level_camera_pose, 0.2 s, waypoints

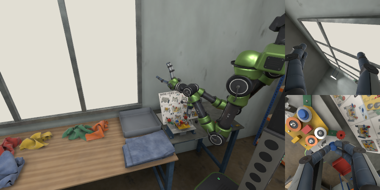R 397 764 1123, -1 99 12, 29 -11 95, 9, tips 0 -13 145, 12 14 147, -12 13 147. L 146 353 1066, -58 -62 53, -46 79 41, 126, tips 0 75 145, 12 -74 147, -12 -74 147. Base. Camera 924, 0 45 89, 100 1 0
R599691531499599512529489595009t500500500i500500500m500500500 L536588517442438553454579541126t500500500i500500500m500500500 B500500500

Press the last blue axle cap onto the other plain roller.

R589696524513599507530490595000t500509497i500490496m500491496 L536588516441439554455579541126
